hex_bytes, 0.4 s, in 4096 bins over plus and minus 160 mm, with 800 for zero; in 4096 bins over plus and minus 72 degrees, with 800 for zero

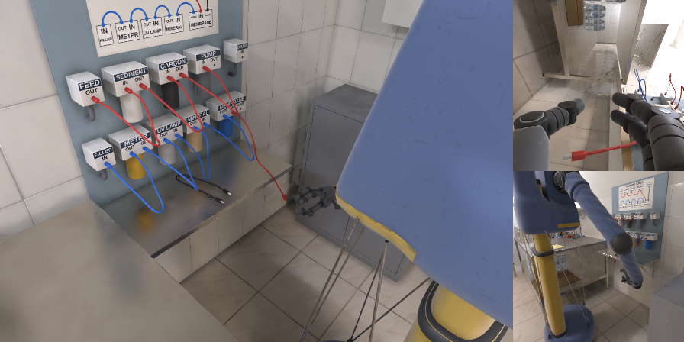R 234 970 1131, -90 10 -42, -9 -99 -6, 41, tips 0 -33 177, 15 31 179, -15 31 178. Base. Camera 1644, 3 57 82, 100 -4 0

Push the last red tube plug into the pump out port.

71B8327537EC6ABB5CBAC800800800800800800800800800800800800
